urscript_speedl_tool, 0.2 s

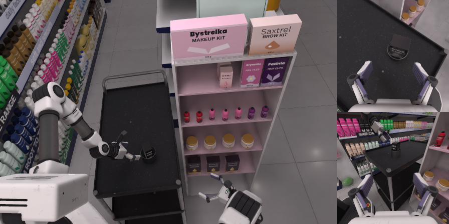R 54 1143 523, -82 17 55, 56 0 83, 96. L -294 1132 714, 50 76 41, 65 -2 -76, 96. Camera 2107, -8 76 64, 99 10 0

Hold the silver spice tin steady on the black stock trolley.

speedl(in_tool([0.000, 0.001, 0.002, 0.00, 0.00, 0.00]), a=5) # right
rq_move(1) # right
speedl(in_tool([0.052, -0.011, -0.107, 0.35, -0.43, -0.39]), a=5) # left
rq_move(0) # left
